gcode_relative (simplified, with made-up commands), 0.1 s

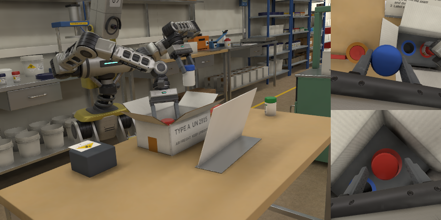R 528 22 111, 34 -13 -93, -35 -94 0, 80. L 408 242 278, 49 8 -87, 16 -99 0, 56. Base. Camera 1532 -648 455, -81 54 -24, 57 82 -7

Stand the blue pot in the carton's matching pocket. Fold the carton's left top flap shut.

T1 G91 G1 X-0.8 Y-0.2 Z13.5 A0.3 B0.1 C-0.2 S79.9
T2 G91 G1 X-1.7 Y-9.7 Z-2.5 A0.0 B0.0 C0.0 S46.0
